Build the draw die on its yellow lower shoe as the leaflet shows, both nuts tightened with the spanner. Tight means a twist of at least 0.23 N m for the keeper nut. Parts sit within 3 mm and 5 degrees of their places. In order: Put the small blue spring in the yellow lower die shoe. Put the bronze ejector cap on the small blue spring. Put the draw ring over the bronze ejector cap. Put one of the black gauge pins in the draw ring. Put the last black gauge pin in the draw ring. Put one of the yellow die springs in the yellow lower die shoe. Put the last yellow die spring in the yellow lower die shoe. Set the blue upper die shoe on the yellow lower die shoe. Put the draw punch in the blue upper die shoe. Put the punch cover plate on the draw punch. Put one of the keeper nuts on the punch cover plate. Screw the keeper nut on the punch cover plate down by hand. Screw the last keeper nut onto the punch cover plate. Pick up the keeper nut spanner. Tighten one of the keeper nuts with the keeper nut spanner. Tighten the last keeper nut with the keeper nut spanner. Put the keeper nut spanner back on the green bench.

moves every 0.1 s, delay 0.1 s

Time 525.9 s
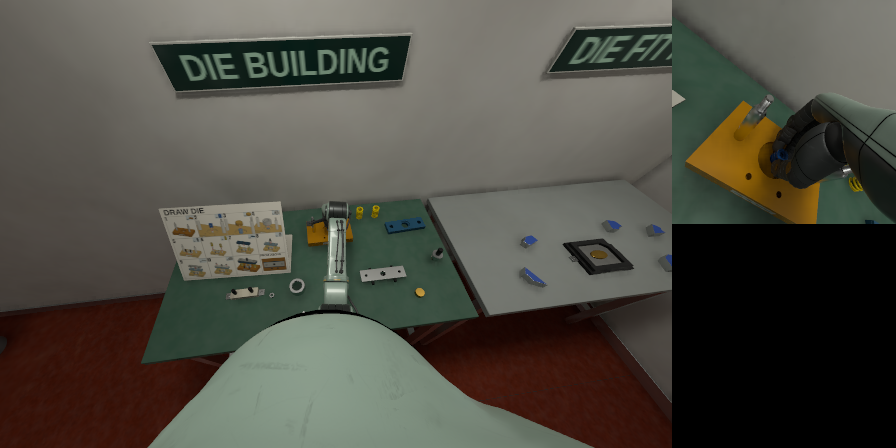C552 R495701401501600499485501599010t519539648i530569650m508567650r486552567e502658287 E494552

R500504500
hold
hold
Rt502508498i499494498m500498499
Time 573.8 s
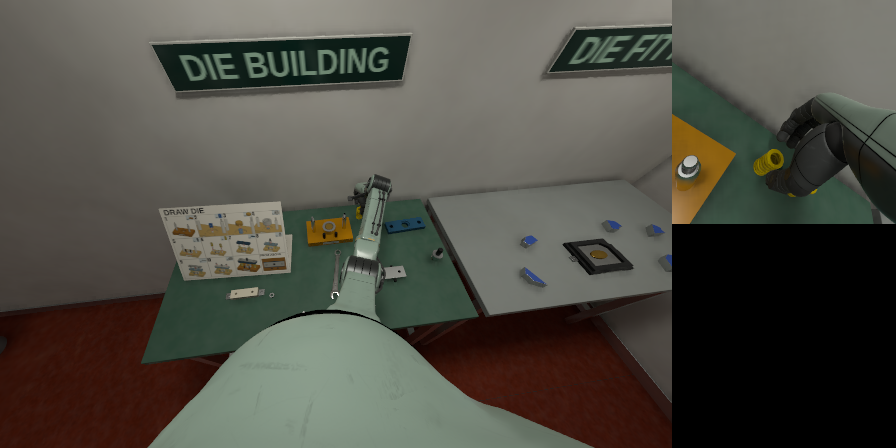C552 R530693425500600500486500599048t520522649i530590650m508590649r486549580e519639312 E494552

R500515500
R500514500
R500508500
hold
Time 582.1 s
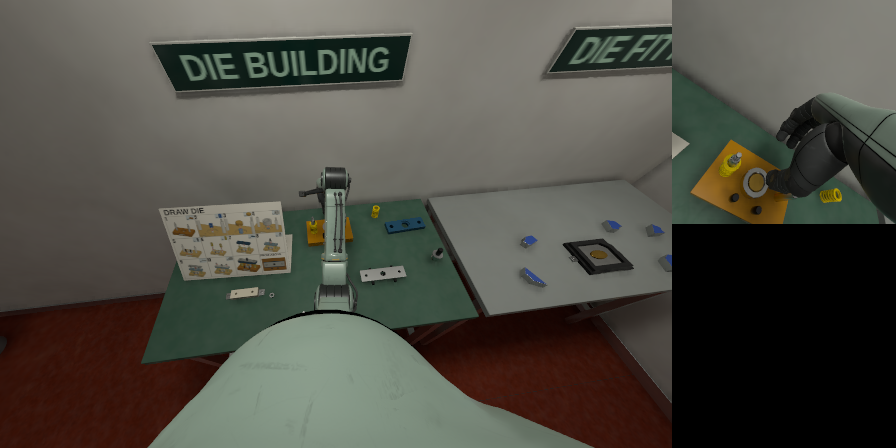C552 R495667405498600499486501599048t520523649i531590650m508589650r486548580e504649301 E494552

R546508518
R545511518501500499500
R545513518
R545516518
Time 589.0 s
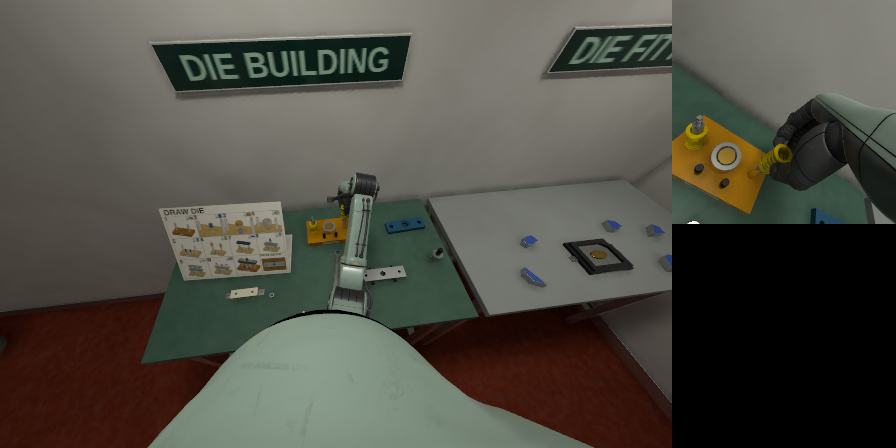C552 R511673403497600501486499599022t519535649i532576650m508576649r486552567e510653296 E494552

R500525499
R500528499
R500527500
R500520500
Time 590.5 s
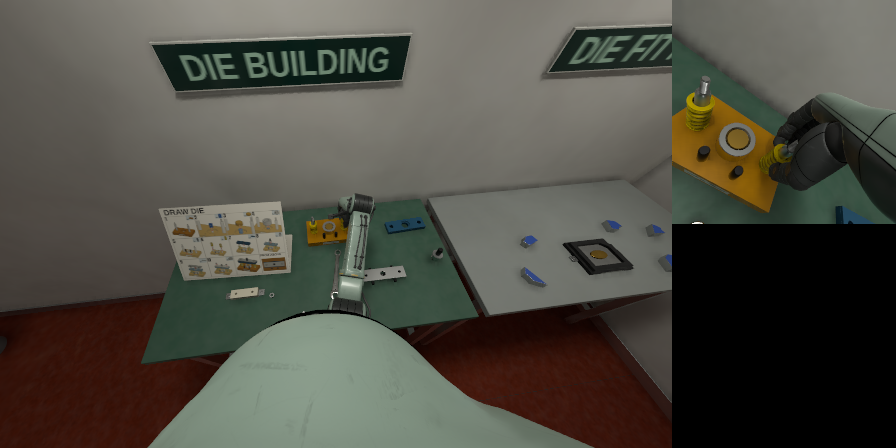C552 R511692403497600501486499599026t520532649i532578651m508578650r486552567e509656290 E494552

Rm500501500
Rt500497500i500503500m500503500
Ri499503499m500503499
Rt500499500r500500501
Rt500501499m500500501r500498505
R500494500m500500501r500499506
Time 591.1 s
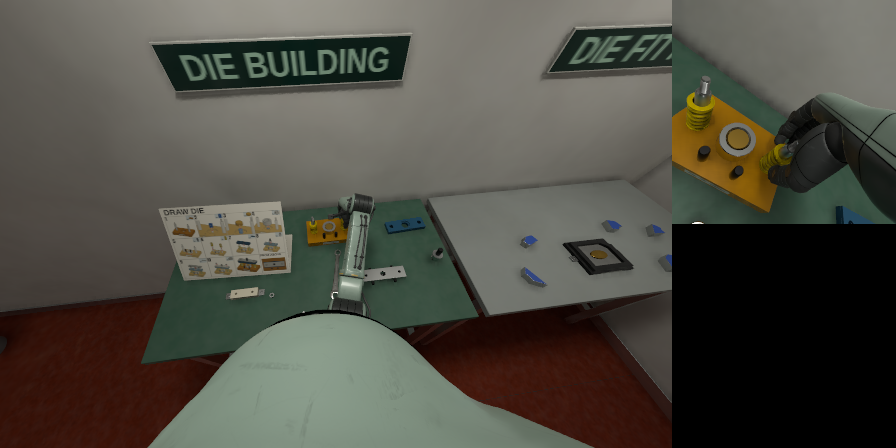C552 R511692402497600501486499599031t519530649i531581650m508580649r486552568e509656290 E494552

R500484500t500501500i500499500r500499506
R500474500t500501500r500499506
R500467500r500498505
R502468500t500497500i500504500m500504500r500498505
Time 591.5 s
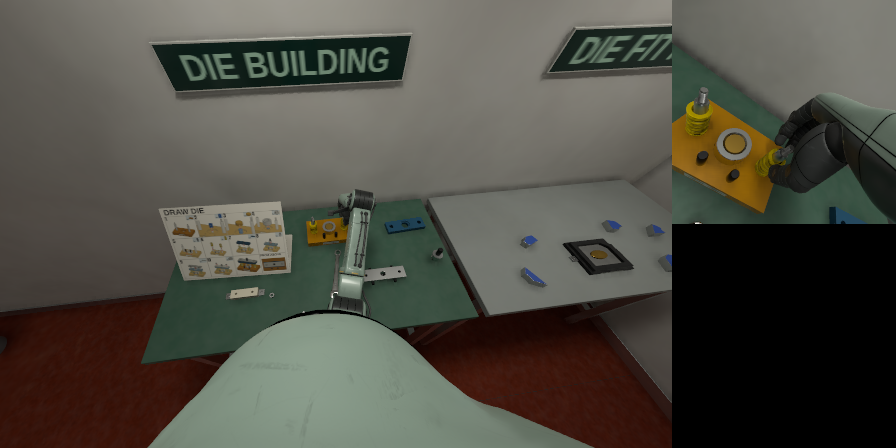C552 R511684402497600501486498599029t520532649i531580650m508580650r486550576e509655293 E494552

R506475501t500493500i500508500m500507500
R516486502t500490500i500510500m500510500
R532498503t500489500i500511500m500511500
R544506504500499500500t500489500i500511500m500511500
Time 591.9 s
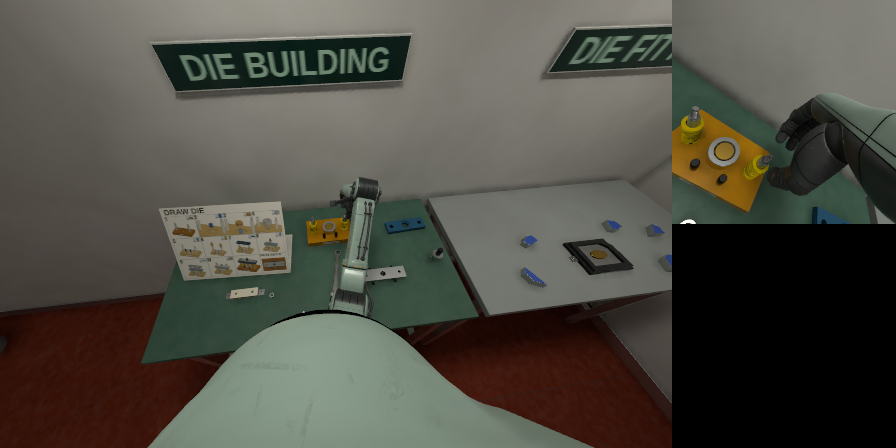C552 R517675403497600501486499599046t520524649i531589650m508589650r486548580e513652296 E494552

R550511505t500488500i500511500m500511500
R551514505500499499500i500508500m500508500
R550516505
R550518505500499499500
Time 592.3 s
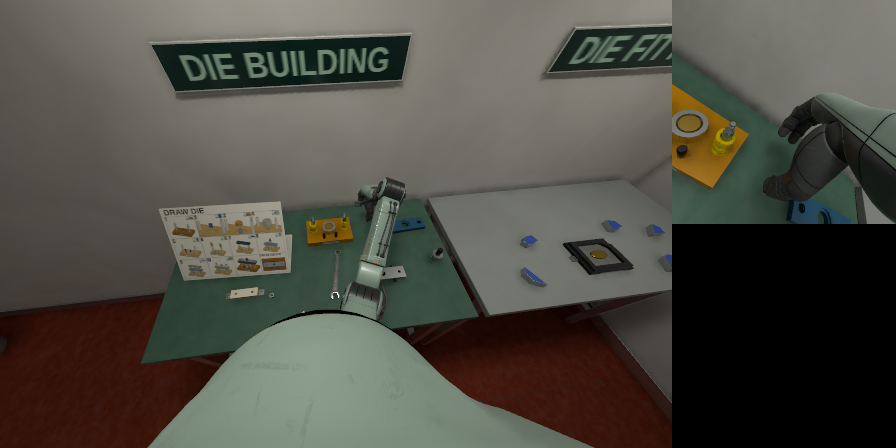C552 R538680405497600500484499599071t519511649i531601650m508601650r486548580e523648299 E494552

R550518504
R550519504500499498500
R549520505
R545520505
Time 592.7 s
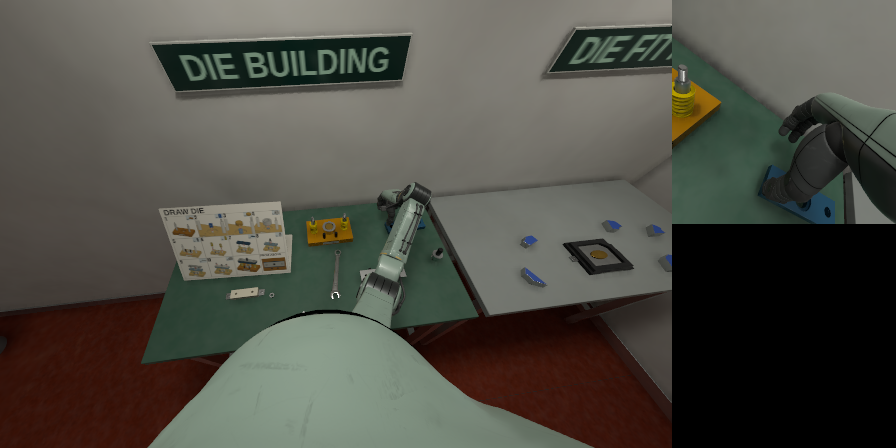C552 R561689407499600500482500598072t519510649i531602650m508602650r486548580e534641304 E494552

R539519504501500499500
R534518503501499498500
R529518503
R522518503
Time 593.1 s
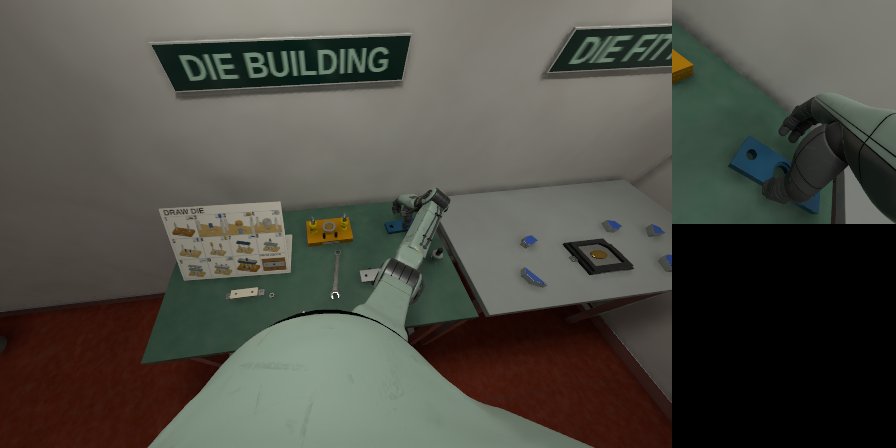C552 R578697409499600500481500598072t519510649i531602650m508602650r486548580e544631309 E494552

R514513502
R505506501
R500501500
hold
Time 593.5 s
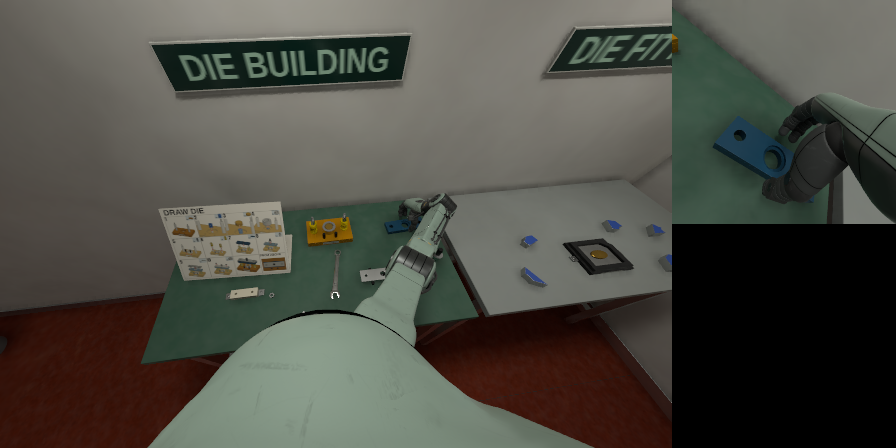C552 R583702410500600500481500598072t519510649i531602650m508602650r486548580e547627311 E494552

hold
hold
R500506501
R500512502
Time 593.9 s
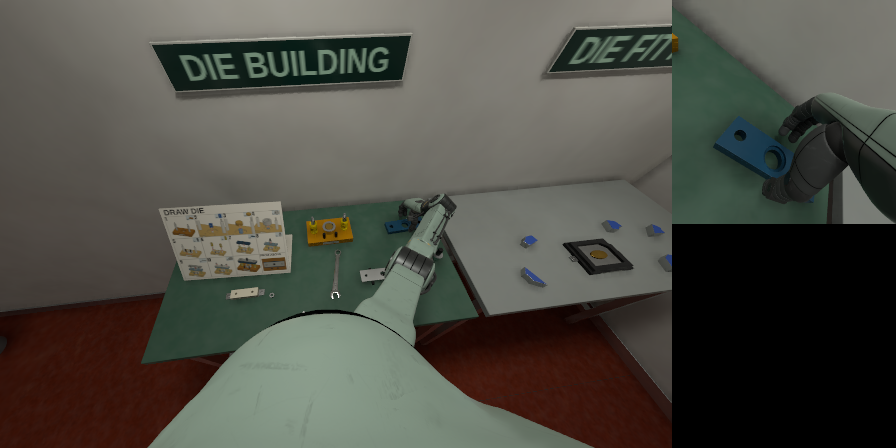C552 R583702410500600500481500598072t519510649i531602650m508602650r486548580e547627311 E494552

R499515501
R499514500
R500508500
hold
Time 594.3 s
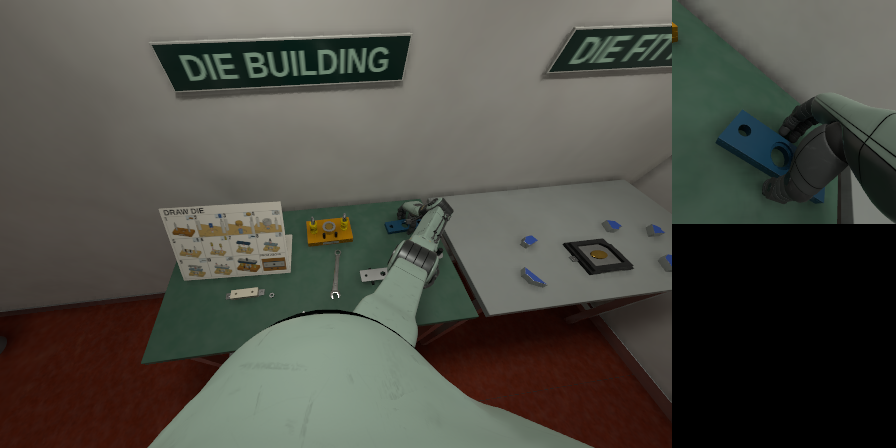C552 R583708410500600500481500598072t519510649i531602650m508602650r486548580e549622314 E494552

hold
Rt500504500i500498500m500498500
Rt500507500i500495500m500495500
Rt500507500
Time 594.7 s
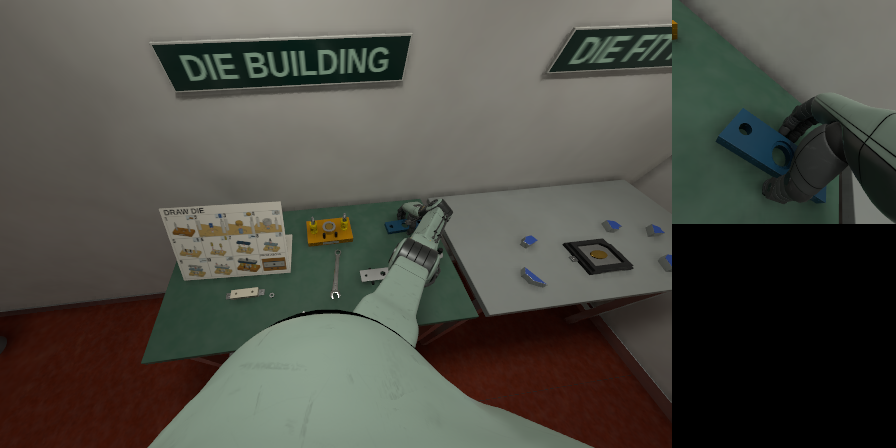C552 R583708410500600501481499598072t520511649i531602650m508602650r486548580e549622314 E494552

Ri500495500m500495500
Rt500503500i500495500m500495500
Rt500503500i500495500m500495500
Rt500503500i500495500m500495500
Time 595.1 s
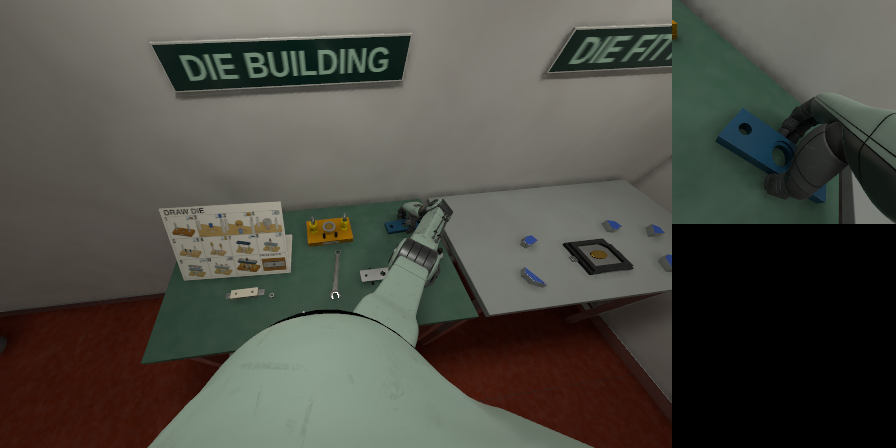C552 R583708410500600501481500598059t520517649i531596650m508596650r486548580e549622314 E494552

Rt500504500i500499500m500499500
hold
Rt500507499i499496499m500496499
Rt501520496i499488498m500489497r500500497
Rt503533492i498482497m500482495r500500496
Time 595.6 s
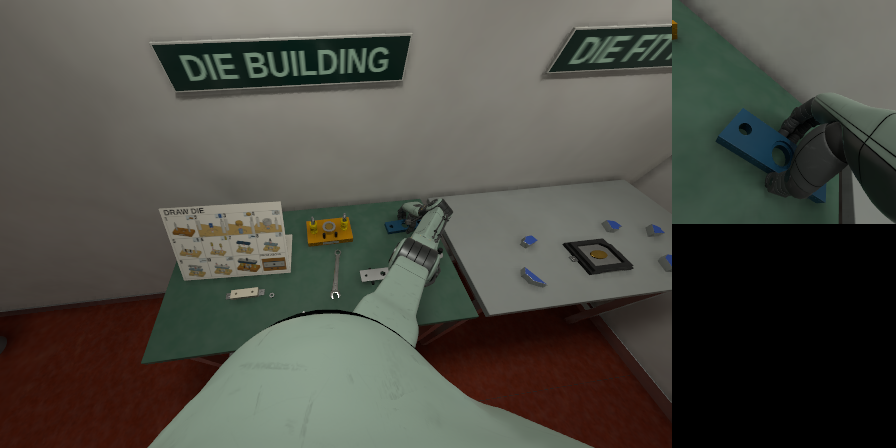C552 R583708410500600500481500598053t519520648i531593650m508593650r486548579e549622314 E494552

Rt503535491i499481497m499482495
Rt503536491i498480497m499481495r500500497
Rr500500497
Ri498480496r500500497
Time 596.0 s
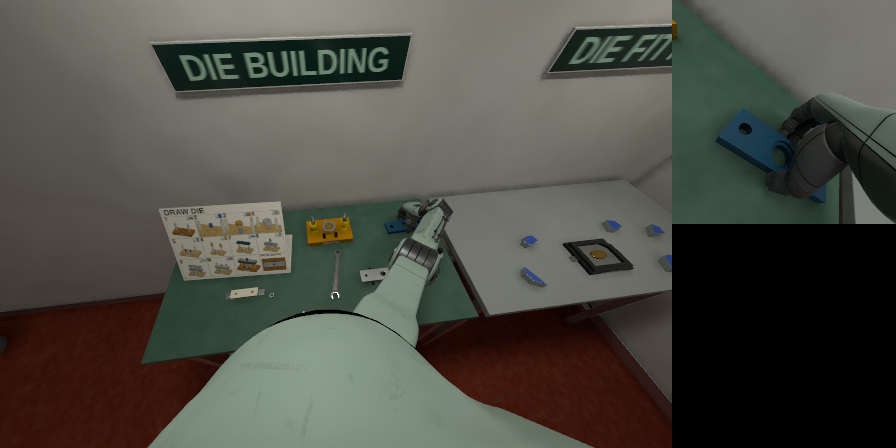C552 R583708410500600500481500598051t519521649i530592650m508592650r486548574e549622314 E494552

Rr500501497
R500499500r500501497
R500493500
R499485500r500501497
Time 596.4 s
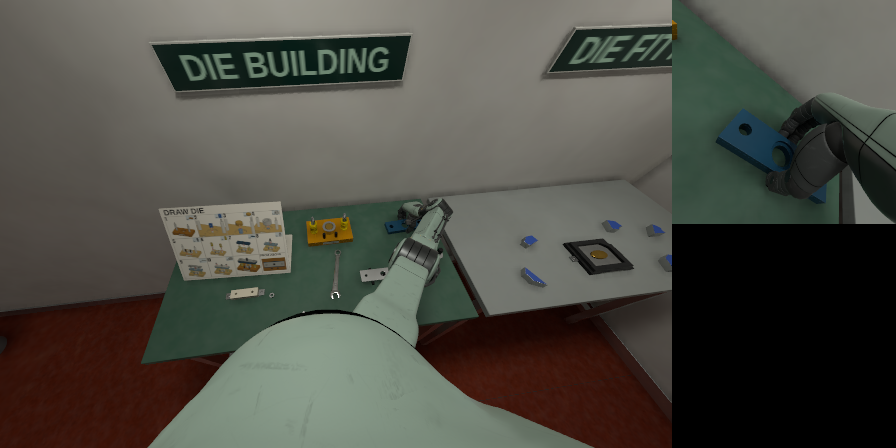C553 R583708409500600500481500598052t519521649i530591650m508592650r486549571e548623313 E494552

R496474501
R492463501
R486456499t503537490i499481496r500502498
R480458498
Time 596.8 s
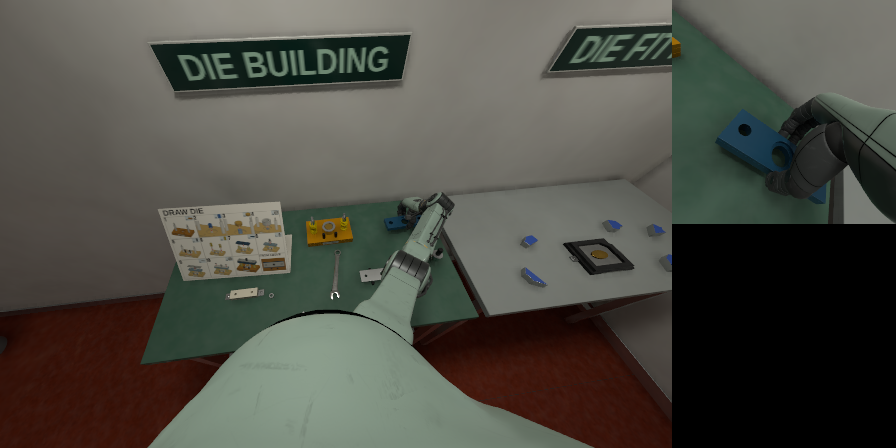C553 R579696409500600500481500598051t519520649i530591650m508591650r486551568e543632308 E494552

R474463498
R469467497
R466469497500501500500
R464471496
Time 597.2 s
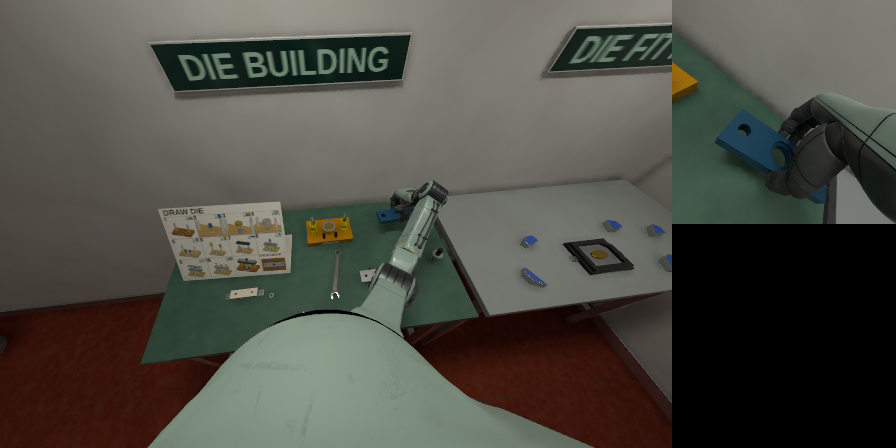C553 R566684408501600500482500598051t519520649i531591650m508591650r486552567e535640304 E494552

R462474496
R461477496500500501500
R460479496
R460481496500501500500
